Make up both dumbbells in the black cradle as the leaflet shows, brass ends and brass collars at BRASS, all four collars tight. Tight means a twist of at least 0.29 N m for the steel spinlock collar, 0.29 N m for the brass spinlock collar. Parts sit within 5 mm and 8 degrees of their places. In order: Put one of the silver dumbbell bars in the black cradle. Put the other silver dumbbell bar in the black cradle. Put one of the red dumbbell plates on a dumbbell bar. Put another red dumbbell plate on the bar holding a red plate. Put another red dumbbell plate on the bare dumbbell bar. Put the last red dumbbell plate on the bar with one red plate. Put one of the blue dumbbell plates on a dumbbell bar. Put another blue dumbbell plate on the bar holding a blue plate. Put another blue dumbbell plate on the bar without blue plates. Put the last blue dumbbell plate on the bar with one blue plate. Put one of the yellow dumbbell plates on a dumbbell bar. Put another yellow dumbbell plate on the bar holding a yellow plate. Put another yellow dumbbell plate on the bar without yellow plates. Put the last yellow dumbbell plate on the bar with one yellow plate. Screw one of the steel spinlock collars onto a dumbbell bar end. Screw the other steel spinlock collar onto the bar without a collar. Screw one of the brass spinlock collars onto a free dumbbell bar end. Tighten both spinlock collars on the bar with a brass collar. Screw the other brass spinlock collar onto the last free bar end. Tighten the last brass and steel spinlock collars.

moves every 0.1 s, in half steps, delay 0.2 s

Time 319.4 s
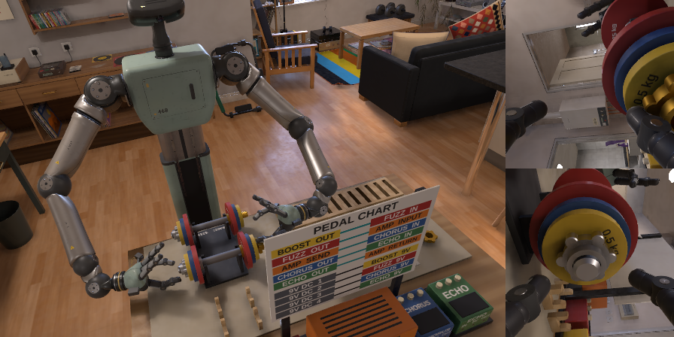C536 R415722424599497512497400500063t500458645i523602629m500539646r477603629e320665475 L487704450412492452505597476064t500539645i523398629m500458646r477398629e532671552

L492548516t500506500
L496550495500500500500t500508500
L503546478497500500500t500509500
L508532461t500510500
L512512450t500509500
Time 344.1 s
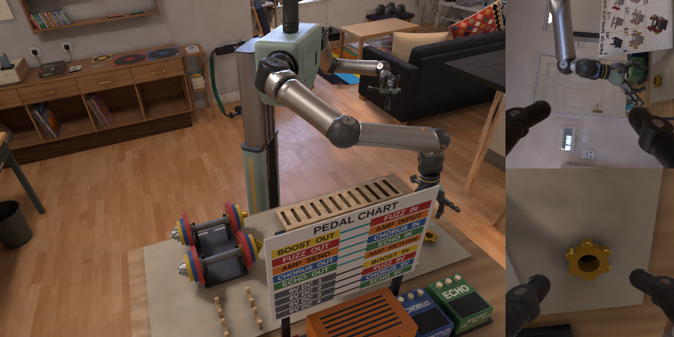C536 R632724466509598483595496529064t500458645i523603629m500540646r477602629e555635476 L635674600472496404499600497063t500541645i523400632m500461646r477398629e589669710

R506540478500502503500m500495500
R506548478t500511499i500496504m500483498r500498502
R506546482t500502500i500500501m500499500r500500499
R503544488t500501500m500502500
R499536493m500506501r500502498
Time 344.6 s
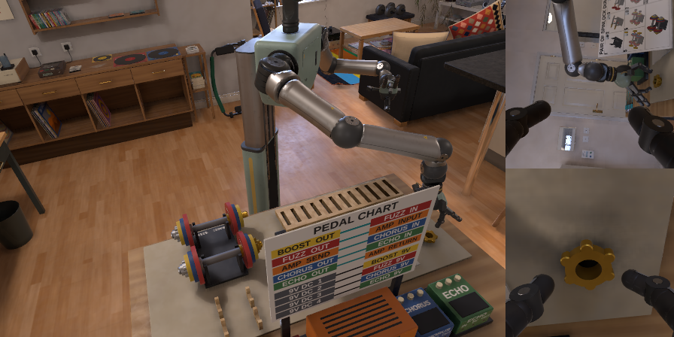C536 R633731463507598483596498529055t500462645i523602630m500534646r477602630e558637480 L635674600472496404499600497063t500541645i523400632m500461646r477398629e589669710

R499520498i500501499r500502498
hold
Ri500502498
R497498500
Rt500502500i500502498m500498500r500504496
Rt500505500m500495500
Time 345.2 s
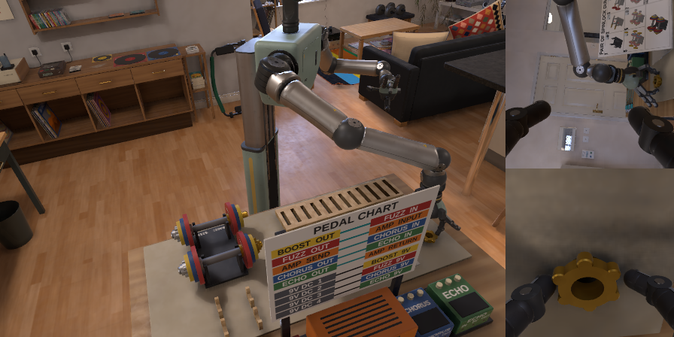C536 R634739461507598482596498529055t500463645i523601631m500535647r477599633e561641483 L635674600472496404499600497063t500541645i523400632m500461646r477398629e589669710

Rt500509500m500491500
Rt500511500i500502498m500489500
Rt500501500m500499500
R497498500t500504499i500501499m500493498r500503498
Rt500509497i500498502m500484495r500499500
Rt500514496i500495504m500478493r500496503
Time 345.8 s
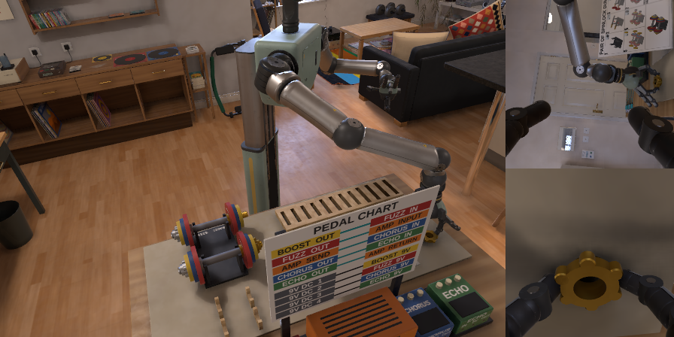C536 R634739461507598482596498529043t500469645i523600631m500529647r477598633e560641483 L635674600472496404499600497063t500541645i523400632m500461646r477398629e589669710

R497496500i500493505r500494505
R496484501t500516496i500493505m500477493r500494505
R497472502i500493505r500493505
R495458504i500493504
R492448509i500493504
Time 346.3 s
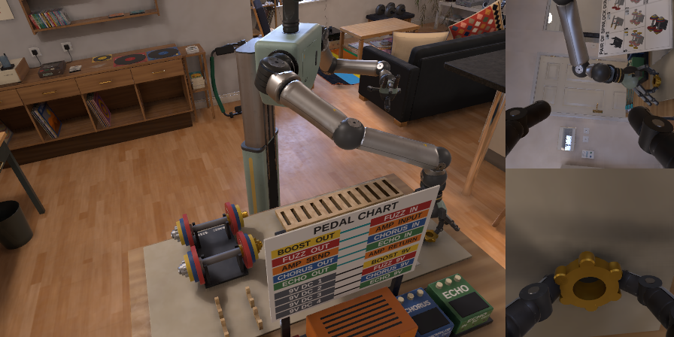C536 R634738461507598482596498529040t500470645i523592637m500528646r477593637e560640482 L635674600472496404499600497063t500541645i523400632m500461646r477398629e589669710

R492434519502498499500i500495503r500496502
R488426527504498495500i500494503r500496503
R487438533512494486500r500495503
R487454538520488480500
R486464541523486477500i500497501r500501499e429500461
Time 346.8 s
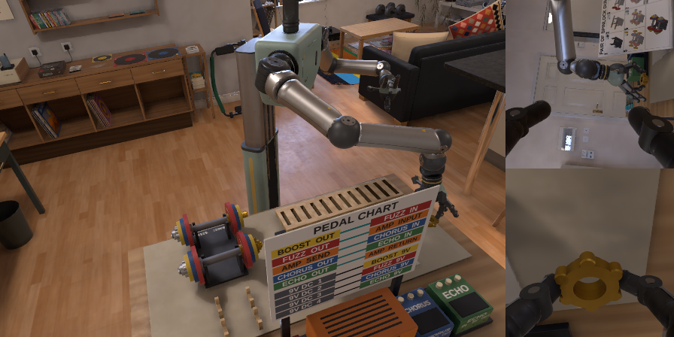C536 R632722466511598484595494530040t500470645i523583643m500528646r477587641e555635476 L635674600472496404499600497063t500541645i523400632m500461646r477398629e589669710

R487464545523486474500i500497501r500500499e426500464
R486462547525486473500r500499500
R480460546525484473500r500497502
R475460542523484474500r500495502
R471460541523486474500
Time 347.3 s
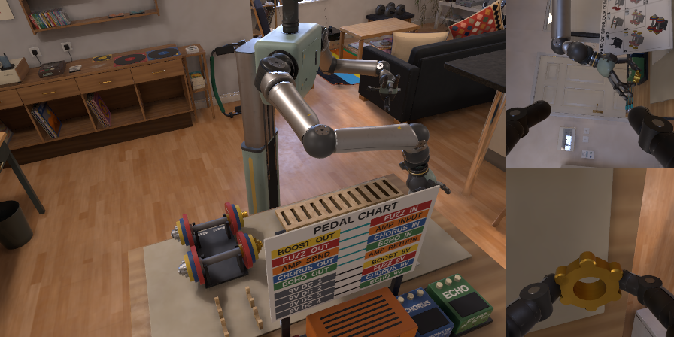C536 R630712478534594507586466537040t500470645i523578645m500528646r477583643e535635465 L635674599472496404499600497063t500541645i523400632m500461646r477398629e589669710

R464460538524486472500r500498501
R458460538524486472500r500498501
R451458535525484473500
R451456535523484474500
R451456535522486473500
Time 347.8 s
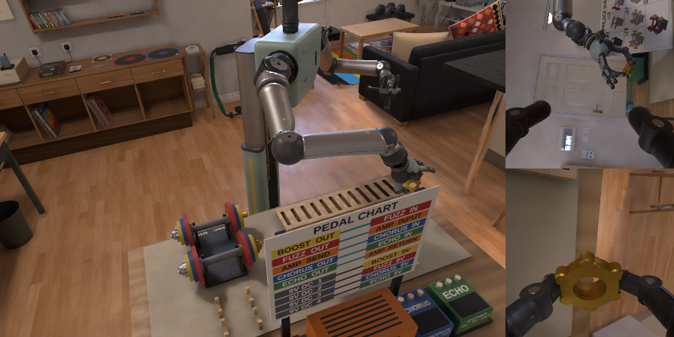C536 R621701489553579531570439538040t500470645i523578645m500528646r477579645e512635460 L635674599472496404499600497063t500541645i523400632m500461646r477398629e589669710

R453458534524486472500
R453460534525486473500
R456464532523486474500
R461468531523486474500
R465470530522486473500
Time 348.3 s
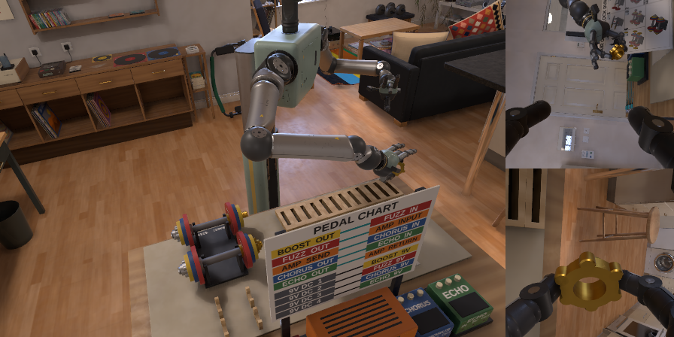C536 R609689499564556552547417531040t500470645i523578645m500528646r477577645e490630460 L635673599472496404499600497063t500541645i523400632m500461646r477398629e589669710

R468472530524486472500
R468474530525486473500
R469476529523488474500
R469474529522488473500
R469474529522486473500
